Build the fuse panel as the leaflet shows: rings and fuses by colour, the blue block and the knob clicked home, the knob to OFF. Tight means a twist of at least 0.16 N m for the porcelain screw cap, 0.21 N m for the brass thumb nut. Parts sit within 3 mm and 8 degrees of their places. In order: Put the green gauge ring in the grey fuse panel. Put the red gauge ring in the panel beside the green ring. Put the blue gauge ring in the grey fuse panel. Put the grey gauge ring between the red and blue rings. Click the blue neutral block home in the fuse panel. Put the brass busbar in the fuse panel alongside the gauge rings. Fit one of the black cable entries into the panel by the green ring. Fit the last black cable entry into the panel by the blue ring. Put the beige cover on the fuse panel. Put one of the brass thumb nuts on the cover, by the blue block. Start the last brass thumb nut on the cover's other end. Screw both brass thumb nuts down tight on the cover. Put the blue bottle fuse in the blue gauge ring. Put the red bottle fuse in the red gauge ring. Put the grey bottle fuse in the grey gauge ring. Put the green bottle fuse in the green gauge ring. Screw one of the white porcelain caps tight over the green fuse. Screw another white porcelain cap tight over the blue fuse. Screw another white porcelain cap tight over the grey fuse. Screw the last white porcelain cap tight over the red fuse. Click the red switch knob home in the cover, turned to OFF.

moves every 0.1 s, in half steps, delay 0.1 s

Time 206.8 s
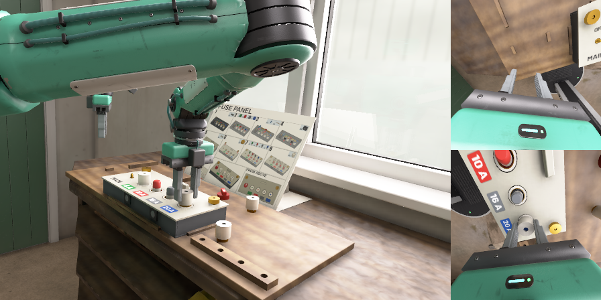C512 R479571436500600499574500568042e506484353 L402553518500600499524499403040e310493536

R499496498500406500500
R499498498500394500500e501504502
R502498499500392500500
R500498500500390500500
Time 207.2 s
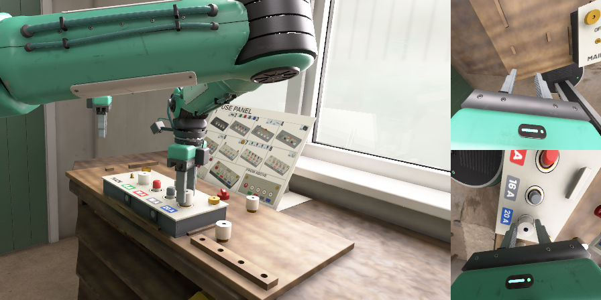C512 R479571436500600499513501599039e506486353 L402553518500600499524499403040e310493536

R499498498500390500500e501506502
R499498498500392500500
R499498498500392500500e501506502
R499500498501390502500
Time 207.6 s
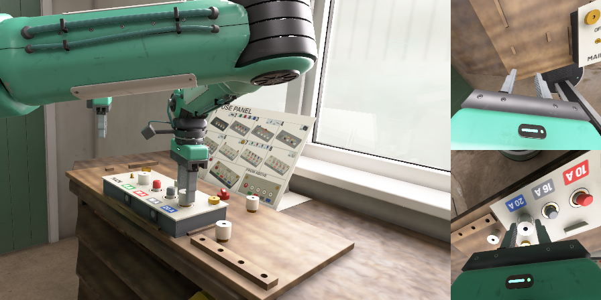C512 R479571436501600498436502577039e506487353 L401553518500600499524499403040e310493536

R499498498501390502500e500504503
R500498497500392500500
R499498498502392499500
R499498498500392500500e501506502
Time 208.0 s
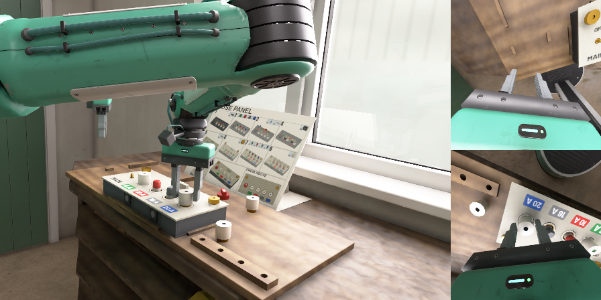C512 R479571436501600499400501505039e507488352 L401553518500600499524499403040e310493536

R499498498500390500500
R499498498500390500500
R499500498500392500500e501506502
R499500498500392500500
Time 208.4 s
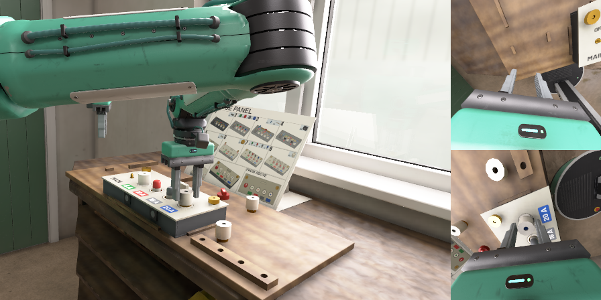C512 R479571436501600499428500430039e507489352 L402553518500600499524499403040e310493536

R499498498500394500500e500502503
R500498497500416500500
R499498498500442500484
R499498498500470500500
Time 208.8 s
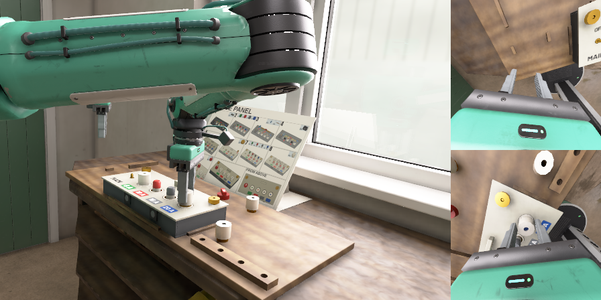C512 R479571436501600499489499401039e507490351 L401553518500600499524499403040e310493536

hold
hold
R499498498500500500500
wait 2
R499498498500530500500
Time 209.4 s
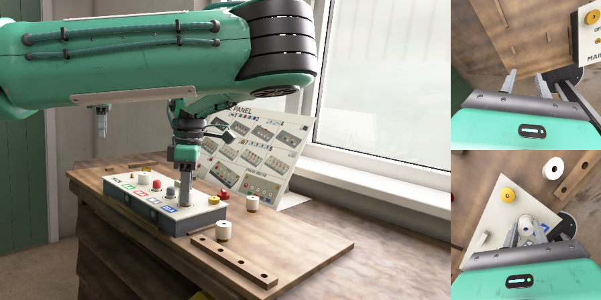C512 R479571436501600499498499400032e507490351 L402553518500600499524499403040e310493536

R499498498500562500500e500498506
R499498498500588500500
R499498498500606500500e498492507
R499500498500614500500
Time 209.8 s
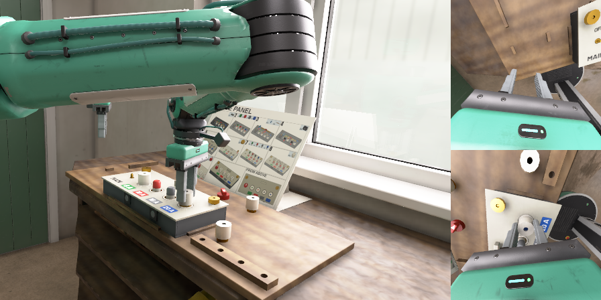C512 R479571436501600499440500420032e507489352 L402553518500600499524499403040e310493536

R499500498500616500500
R500500500500616500500e500498506
R500500500500616500500
R500500500502616499500
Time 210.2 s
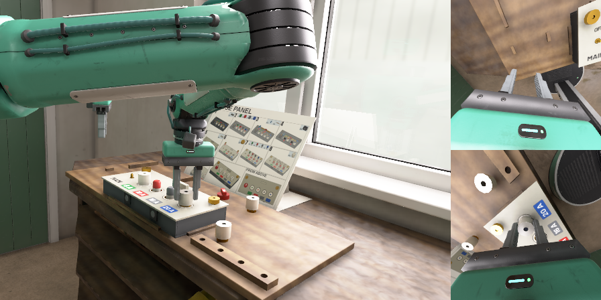C512 R479571436501600499400500494032e507488352 L401553518500600499524499403040e310493536

R500500500502616499500e498492504
R500500500502618499500
R500500500502618499500
R500500500502616499500e498494507
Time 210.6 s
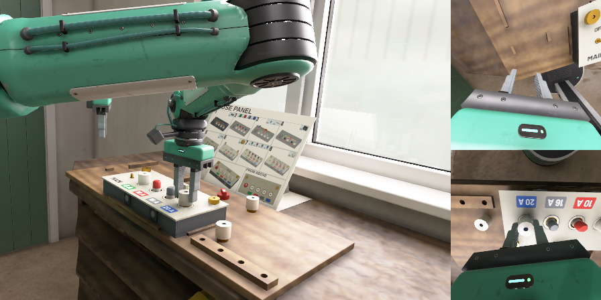C512 R479571436500600499432501574032e506487352 L401553518500600499524499403040e310493536

R500500500502616499500
R500500500500616500500
R500500500500616500500
R499500498499616498500e498492510
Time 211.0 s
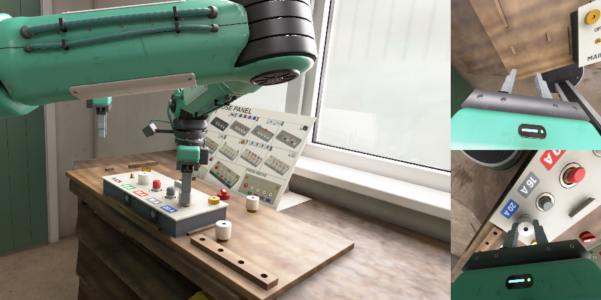C512 R479571436500600499513501599032e506486352 L401553518500600499524499403040e310493536

R499500498499612498500
R499500498499596498500
R499500498500576500500
R499500498500542500500
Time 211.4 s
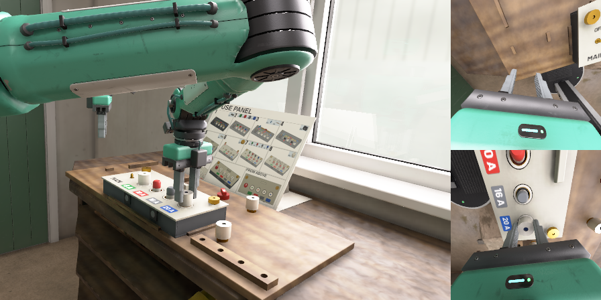C512 R479572436500600499575500566032e506485353 L402553518500600499524499403040e310493536

R499500498500514500500
hold
hold
R499500498500484500510
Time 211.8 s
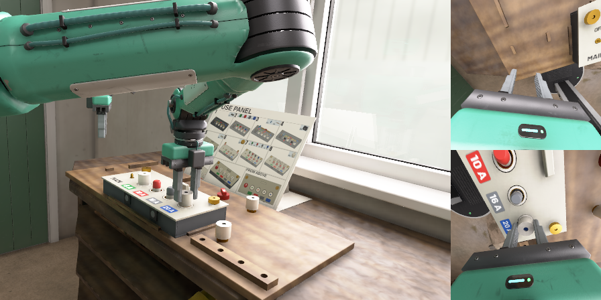C512 R479572436501600499579500561032e506485353 L402553518500600499524499403040e310493536

R499500498500462500507e498498507
R499500498500432500500
R500496500500406500500
R499498498500394500500e501506504
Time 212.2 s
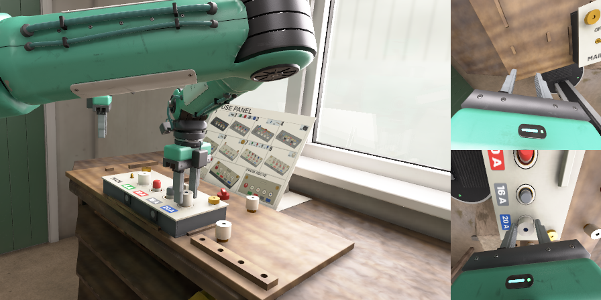C512 R479572436500600499542501591039e506486353 L401553518500600499524499403040e310493536

R499498498500392500500
R499498498500390500500
R500500497500390500500e501506502
R500500497500392500500
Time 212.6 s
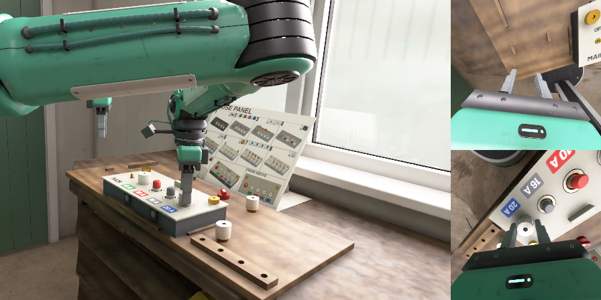C512 R479572436500600499462501592039e506487353 L402553518500600499524499403040e310493536

R499498498500392500500
R499498498500390500500e502504499
R500498500501390502500
R499498498501390502500
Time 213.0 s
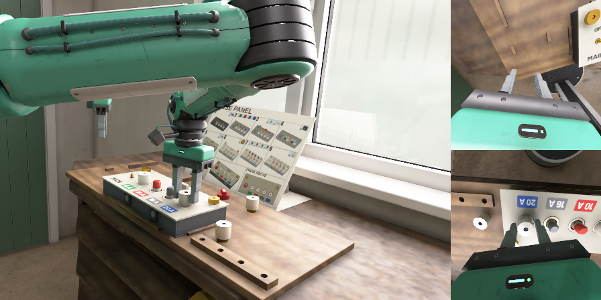C512 R479572436501600499406501535039e506488352 L401553518500600499524499403040e310493536

R499498498500392500500e501504502
R499498498500392500500
R499498498500390500500
R499500498500390500500e502504499
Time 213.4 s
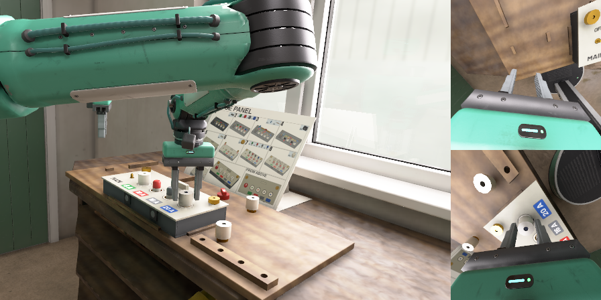C512 R479572436501600499411500455039e507489352 L401553518500600499524499403040e310493536

R499500498500392500500
R499498498500392500500
R500498497500396500500e502506499
R500498497500416500500
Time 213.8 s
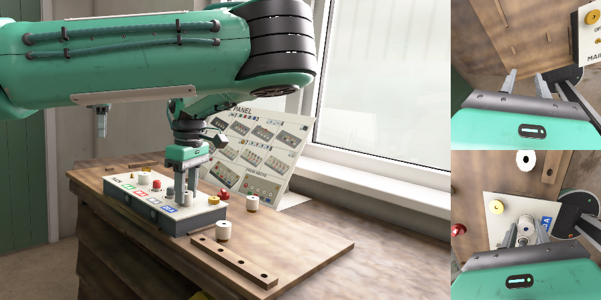C512 R479572436501600499471499404039e507490352 L402553518500600499524499403040e310493536

R499498498500442500484
R499498498500470500500
R499498498500490500500
hold
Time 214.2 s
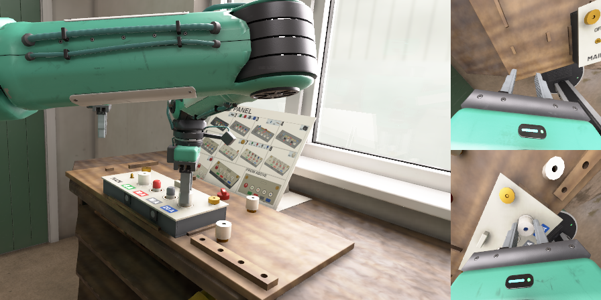C512 R479572436501600499499499400033e507491352 L402553518500600499524499403040e310493536

hold
hold
R499498498500528500500e500496503
R499498498500556500500
R499498498500580500500
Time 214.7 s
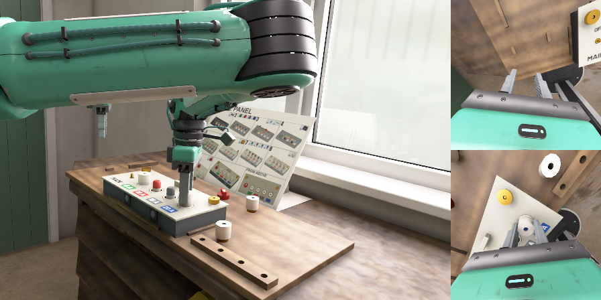C512 R479572436501600499478499402032e507490352 L402553518500600499524499403040e310493536

R499498498500598500500e500496503
R500498500500606500500
R500498500500606500500e500496503
R499498498502606499500
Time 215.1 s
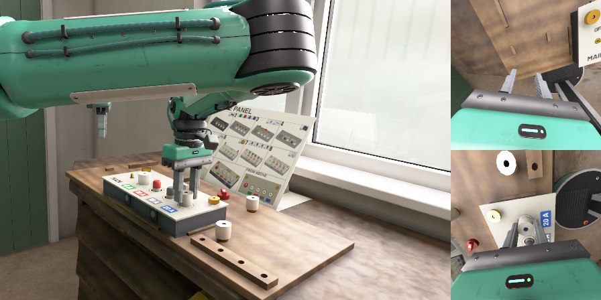C512 R479572436501600499417500445032e507489352 L401553518500600499524499403040e310493536

R499498498502606499500e498494504
R500498500500606500500
R500498500500606500500
R500498500502606499500e498494507
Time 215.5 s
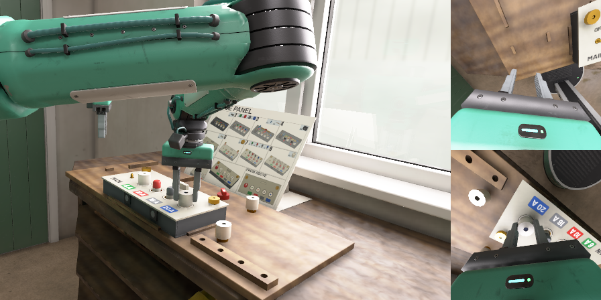C512 R479572436500600499402501521032e507489352 L401553518500600499524499403040e310493536

R500498500502606499500
R500498500502608499500
R500498500502608499500e498496507
R499498498502606499500
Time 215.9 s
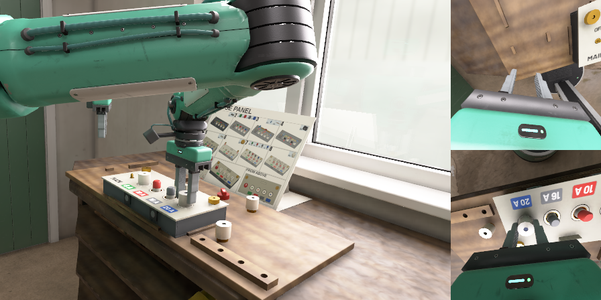C512 R479572436500600499448501585032e506487352 L402553518500600499524499403040e310493536

R499498498499606498500
R499498498500606500500e498494507
R499498498500604500500
R499498498500592500500
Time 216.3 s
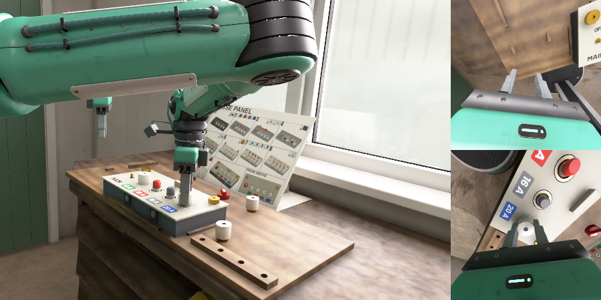C512 R479572436501600499523501597032e506486353 L402553518500600499524499403040e310493536

R500500500500572500500
R500500500500542500500
R500500500500516500500
hold
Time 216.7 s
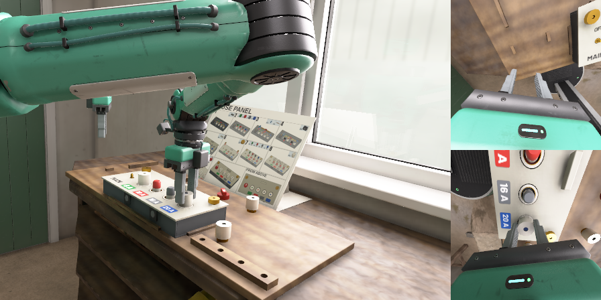C512 R479572436500600499553500585033e506486353 L402553518500600499524499403040e310493536

hold
R500498500500502500510
R500498500500502500508
R499500498
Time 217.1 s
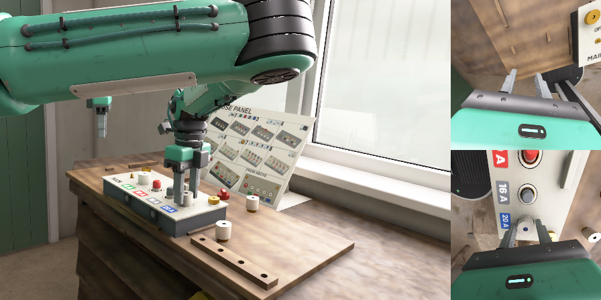C512 R479572436500600499554501584041e506486353 L402553518500600499524499403040e310493536

hold
hold
R499498498
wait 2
R499482498
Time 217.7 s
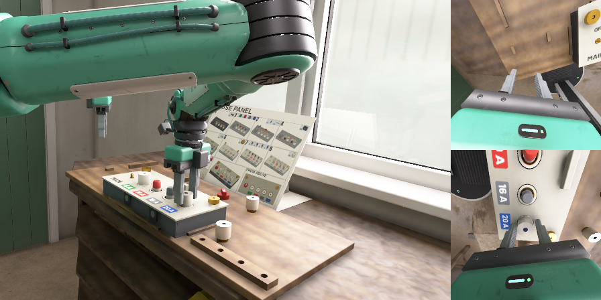C512 R479572436500600499554501584041e506486353 L402553518500600499524499403040e310493536

R499468498500498500500
R500464497500492500500
R503468495500484500500e496482493
R509480489500468500500
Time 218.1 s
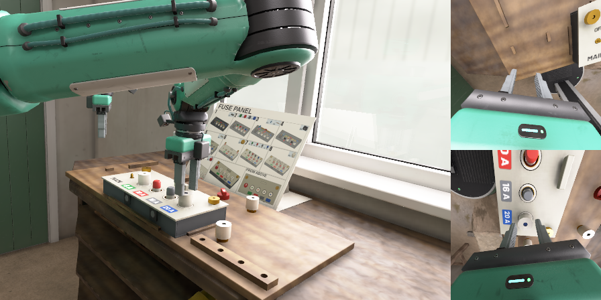C512 R479565436500600499549501587041e506483351 L401553518500600499524499403040e310493536

R514492485500452500505
R520498483500432500500
R524498479502416499500
R527498477502404499500e501508473
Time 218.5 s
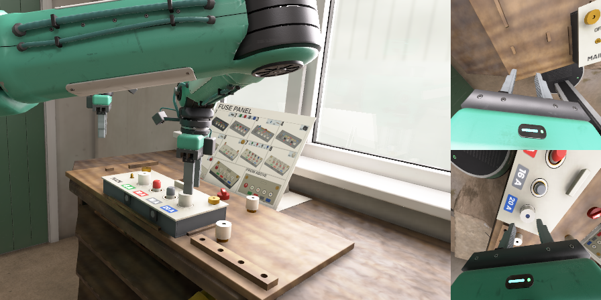C512 R483565432500600499502501600046e506485346 L402553518500600499524499403040e310493536

R530498474499396498500e501506470
R530498474499394498500e501510470
R530498474500394500500e500510469
R532498475500392500500
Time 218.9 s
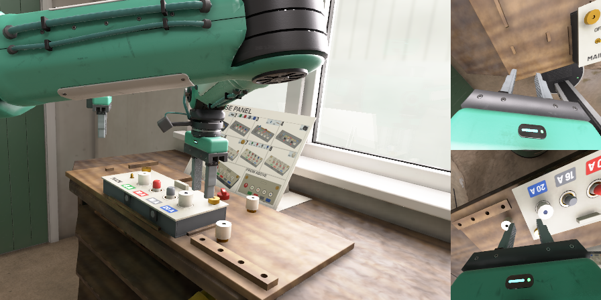C512 R490565427501600499430501572046e506486338 L402553518500600499524499403040e310493536

R532498475500392500500
R530498474500396500500
R528498474500398500500e498508473
R524502476500408500500e497504479
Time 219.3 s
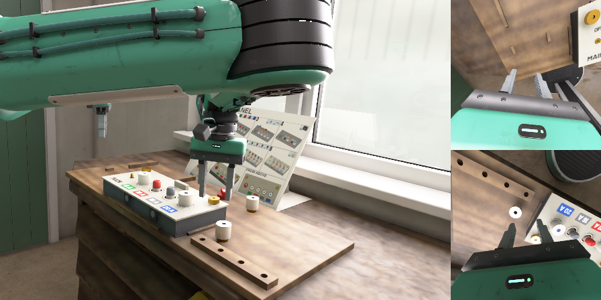C512 R497564421500600499400500501046e505489331 L402553518500600499524499403040e310493536

R521508482499422498500e500510487
R517526486499442498500e502516496
R512538490500460500500e502514499
R508536493500476500500
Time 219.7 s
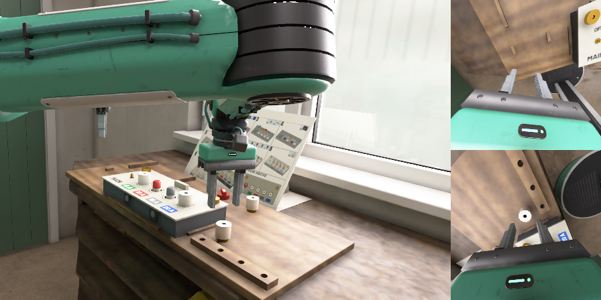C512 R501570418501600499410500456046e505491329 L402553518500600499524499403040e310493536

R500522497500490500500
R499508498
R499502498502500499500
hold
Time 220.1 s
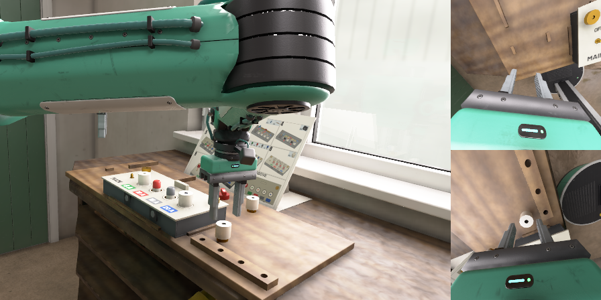C512 R501573418501600499412500452046e506493329 L402553518500600499524499403040e310493536

hold
hold
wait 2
R499510498
R499524498
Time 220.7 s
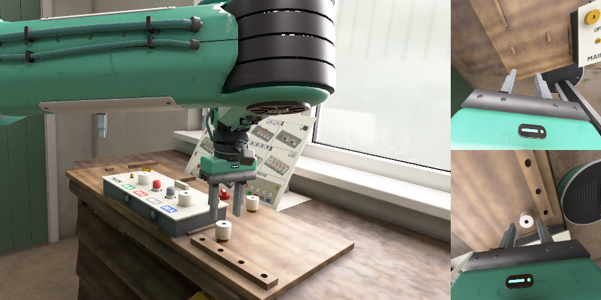C512 R501574418501600499412501452046e506493329 L402553518500600499524499403040e310493536

R496534498
R496532498498500501500
R499522498
R499512498
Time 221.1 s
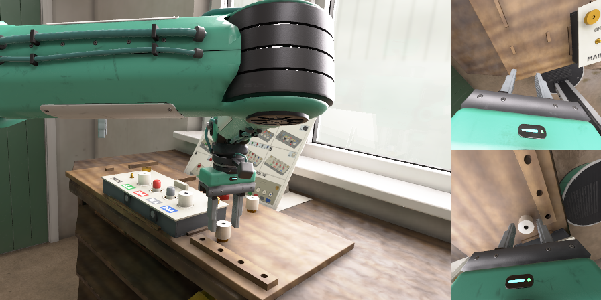C512 R501581418500600498412500452046e506496330 L402553518500600499524499403040e310493536

hold
hold
R499498498502500499460
R499498498500500500460
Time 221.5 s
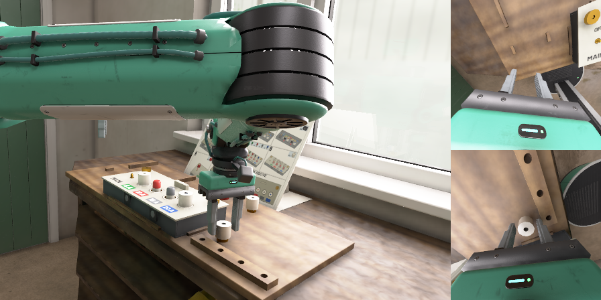C512 R501581418501600499412500452037e506496330 L402553518500600499524499403040e310493536

R499498498500500500462
hold
hold
hold
R496486501500498500500
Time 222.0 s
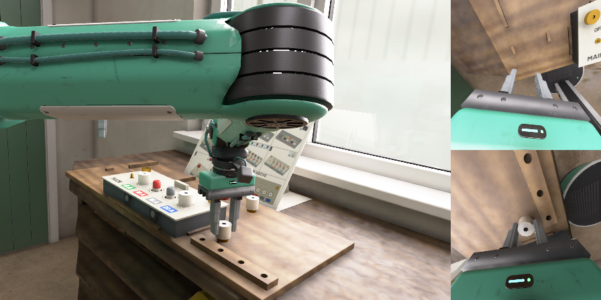C512 R501581418501600499412500452032e506496330 L402553518500600499524499403040e310493536

R491468505500492500500
R480438514500478500500
R467416526500462500500e498460523
R449414542500440500500
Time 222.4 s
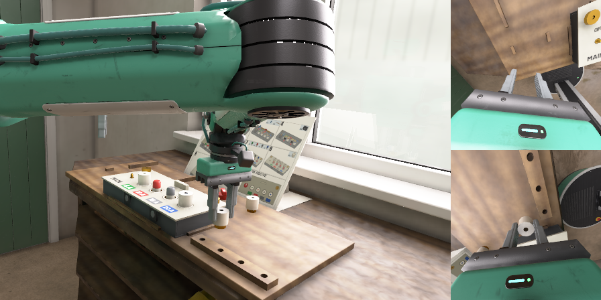C512 R497570421501600499421500438032e506491332 L402553518500600499524499403040e310493536

R435428553498420501500
R424458562498406501500
R420484569500400500500e501488594
R421498565500404500500e499492591
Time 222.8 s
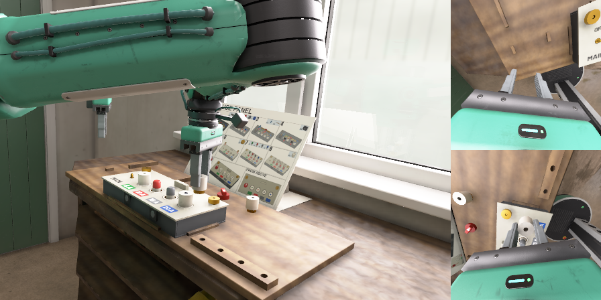C512 R482560435501600499477499403032e506486348 L402553518500600499524499403040e310493536

R429500558501414502500e495498583
R443500544501432502500
R459502530500452500500
R477508517500472500500
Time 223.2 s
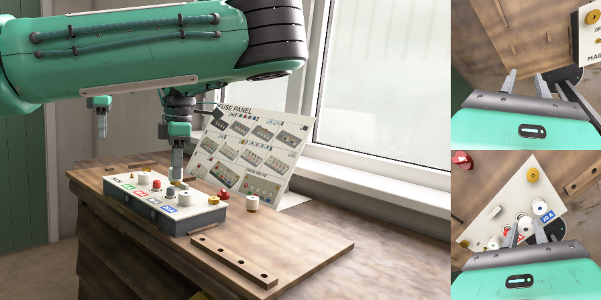C512 R470560445501600499529498404032e505486362 L401553518500600499524499403040e310493536

R490514506501488502500
R497510500501496502500
hold
hold
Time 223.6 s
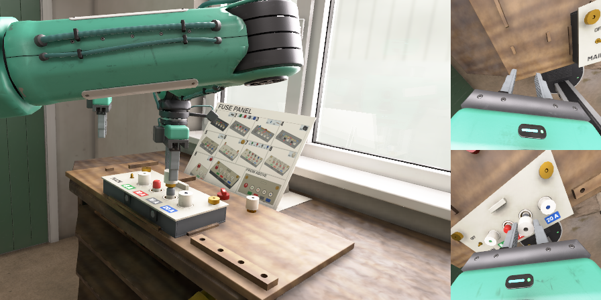C512 R468562446500600499535499406032e505487364 L401553518500600499524499403040e310493536

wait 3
R500502500
R500506500
R499508498
R499508498
